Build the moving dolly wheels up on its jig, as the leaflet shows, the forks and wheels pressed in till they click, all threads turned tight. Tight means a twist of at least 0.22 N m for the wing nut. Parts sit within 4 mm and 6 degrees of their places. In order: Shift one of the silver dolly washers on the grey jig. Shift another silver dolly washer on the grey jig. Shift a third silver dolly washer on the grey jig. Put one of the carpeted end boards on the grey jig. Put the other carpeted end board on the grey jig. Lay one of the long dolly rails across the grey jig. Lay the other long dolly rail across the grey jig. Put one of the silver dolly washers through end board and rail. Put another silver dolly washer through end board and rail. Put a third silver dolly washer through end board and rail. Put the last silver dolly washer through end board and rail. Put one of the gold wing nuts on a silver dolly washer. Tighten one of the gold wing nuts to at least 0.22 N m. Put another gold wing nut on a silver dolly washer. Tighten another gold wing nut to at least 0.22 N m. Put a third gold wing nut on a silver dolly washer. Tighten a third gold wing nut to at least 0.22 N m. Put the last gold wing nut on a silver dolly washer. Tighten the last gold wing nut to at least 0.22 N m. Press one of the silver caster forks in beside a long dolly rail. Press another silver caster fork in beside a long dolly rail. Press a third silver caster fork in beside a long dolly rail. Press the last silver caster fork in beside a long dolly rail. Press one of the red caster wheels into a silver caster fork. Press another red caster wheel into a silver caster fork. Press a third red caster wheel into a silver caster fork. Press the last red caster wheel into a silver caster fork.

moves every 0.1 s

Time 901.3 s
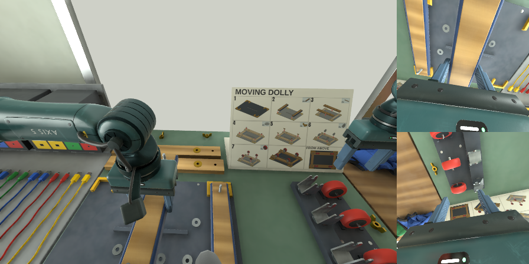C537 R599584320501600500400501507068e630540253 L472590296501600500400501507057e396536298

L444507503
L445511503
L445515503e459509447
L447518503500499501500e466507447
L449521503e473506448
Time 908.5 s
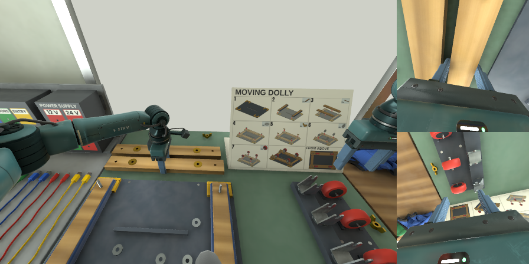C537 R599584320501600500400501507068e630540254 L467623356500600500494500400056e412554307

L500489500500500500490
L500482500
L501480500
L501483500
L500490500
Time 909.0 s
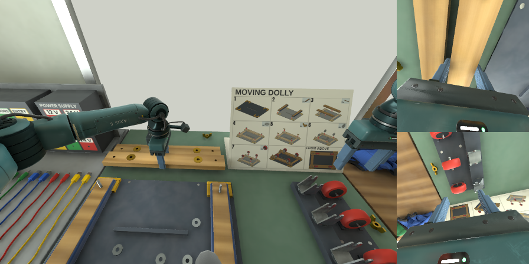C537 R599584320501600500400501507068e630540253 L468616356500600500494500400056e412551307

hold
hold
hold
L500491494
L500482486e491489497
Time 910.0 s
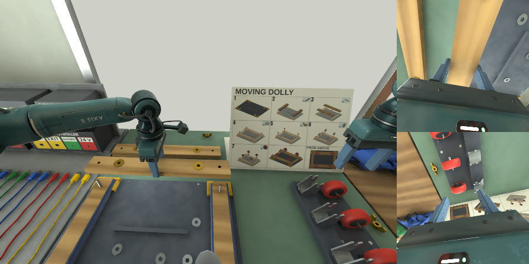C537 R599583320501600500400501507068e630539254 L468602334500600500495500400056e401544302

L501500466
L501505479499499500500
L501506490
hold
L500501499
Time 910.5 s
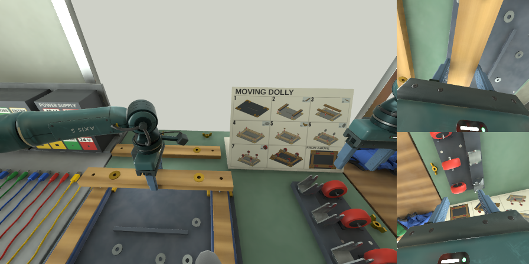C537 R599583320501600500400501507068e630539254 L468604326500600499496499400056e398545300

L500499499
hold
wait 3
L500500500
L501502500501501500500
L501504500
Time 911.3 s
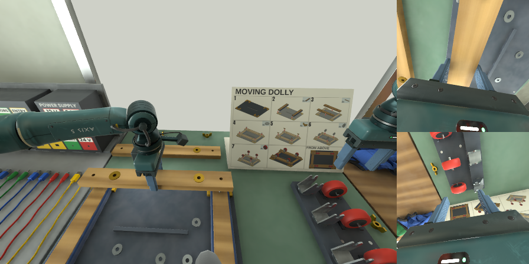C537 R599583320501600500400501507068e630539254 L468605326500600500495500400056e398545300

L501505500
L500505500
L500505500
L500505500
L500505500
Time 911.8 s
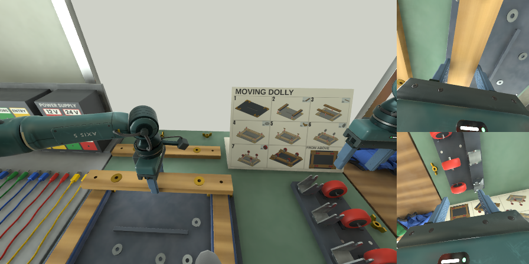C537 R599583320501600500400501507068e630539254 L468608326500600500495500400056e398546300

L500505500
L500505500
L500505500
L500505500
L500504500
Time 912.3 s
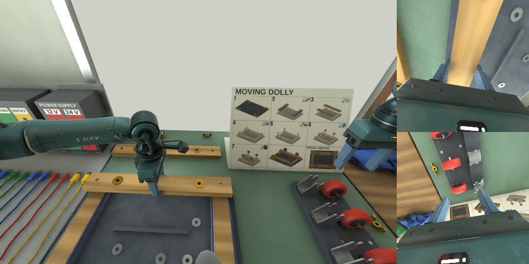C537 R599583320501600500400501507068e630539254 L468611326500600500495500400056e398548300

L500504500
L500505500
L500505500
L500505500
hold
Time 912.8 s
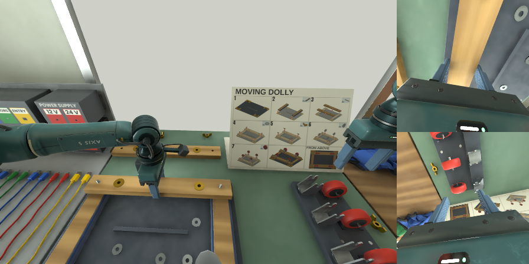C537 R599583320501600500400501507068e630539254 L468614326500600500495500400056e398549300

hold
L500501500500500500510
hold
hold
hold
hold
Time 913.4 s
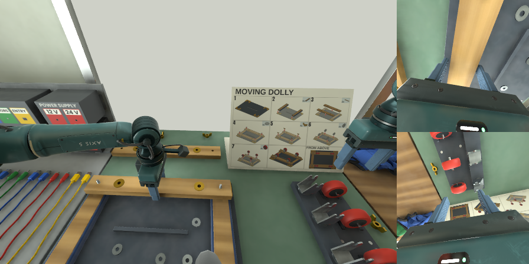C537 R599583320501600500400501507068e630540254 L468615326500600500495500400066e398550300

L500492500
L500482501
L500477510500500500503
L499479521
L498487536
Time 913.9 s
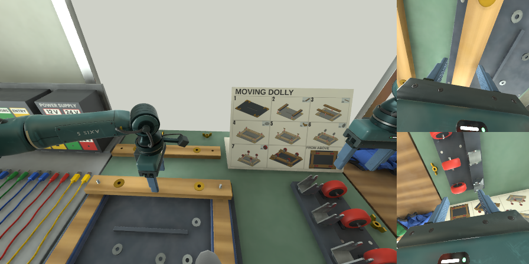C537 R599583320501600500400501507068e630540254 L468608329500600500495500400069e399546301

L498494548
L497501555
L498506555
L498511554
L498515553501499500500
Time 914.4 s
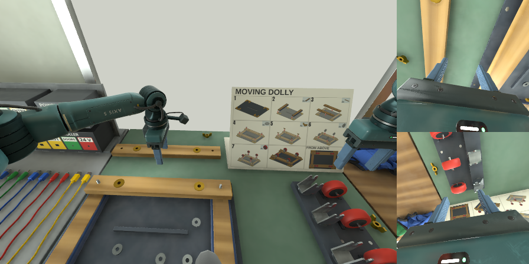C537 R599583320501600500400501507068e630540254 L467608357500600500495500400069e412547307

L497519546
L498520539
L499517527
L500513514
L499507506
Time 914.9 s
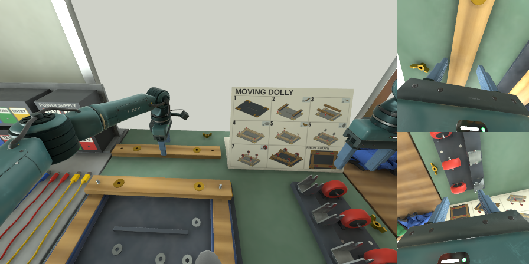C537 R599583320501600500400501507068e630539254 L466616374500600500496500400069e427551311

L500503502
L500501500500500500500
hold
hold
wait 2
L500507501
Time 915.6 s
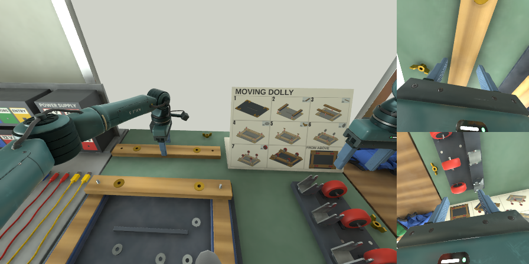C537 R599583320501600500400501507068e630539254 L466617375500600500496500400069e427552311

L501514501
L501515500
L500510500
hold
hold
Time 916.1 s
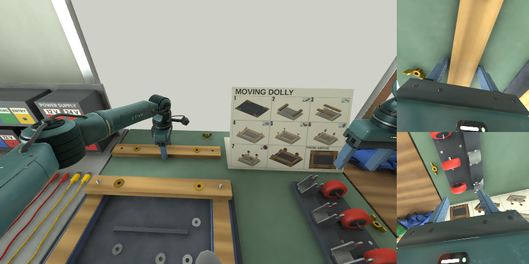C537 R599583320501600500400501507068e630540254 L466622375500600500496500400069e429555311

hold
L500500500500500500460
L500500500500500500460
L500500500500500500460
L500500500500500500460
L500500500500500500490
L500500500500500500490
L500496500500500500490
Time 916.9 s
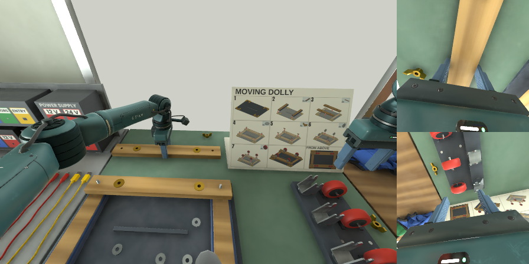C537 R599583320501600500400501507068e630539254 L466622375500600500496500400056e429554311

L500490500
L501483500
L501479500
L500482501
L499490500
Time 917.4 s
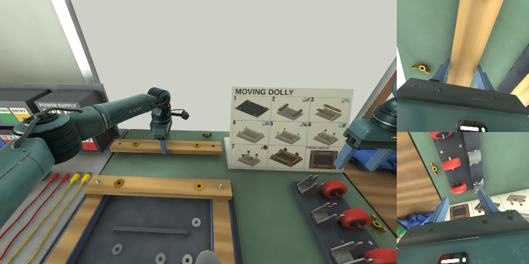C537 R599583320501600500400501507068e630539254 L466616375500600500496500400056e427551311

L500497500
hold
hold
B495500500
B483500500
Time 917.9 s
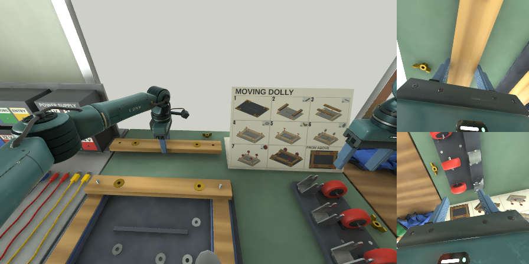C537 R599583320501600499400501507068e630539253 L466614375500600500496500400056e427551311

B467500501
B453500501
B449500501
B454500500
B467500500
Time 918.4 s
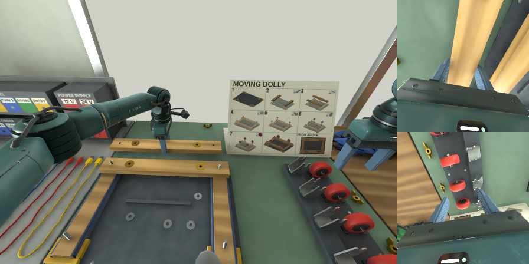C537 R599583321501600500400501507068e630540254 L466614375500600501496501400056e427551312

B484500500
hold
hold
hold
hold
